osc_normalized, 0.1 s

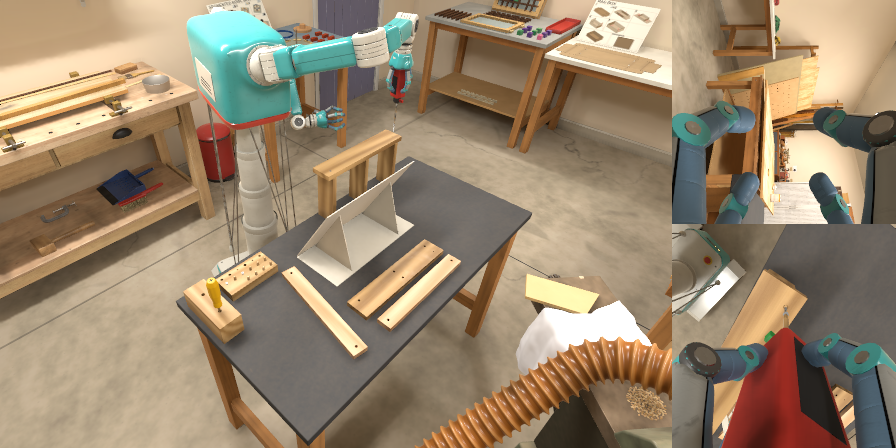R 471 -355 418, -2 0 -100, 4 -100 0, 35, tips 0 -23 122, 25 0 122, 0 25 123, -24 0 122. L 508 97 97, 96 -29 2, 20 67 71, 56, tips 0 34 123, 34 0 123, 0 -35 123, -35 0 123. Base. Camera -472 -1521 1033, 39 66 -65, 86 -50 1

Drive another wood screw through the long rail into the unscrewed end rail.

[-0.001, -0.007, -0.007, 0.000, 0.000, 0.000, 0.68, 0.000, 0.000, 0.000, 0.000, 0.000, 0.000, 0.000, 0.000, 0.000, 0.000, 0.000, 0.000, 0.000, 0.000, 0.000, 0.000, 0.000, 0.000, 0.12, 0.000, 0.000, 0.000, 0.000, 0.000, 0.000, 0.000, 0.000, 0.000, 0.000, 0.000, 0.000, -0.004, 0.000, 0.000]
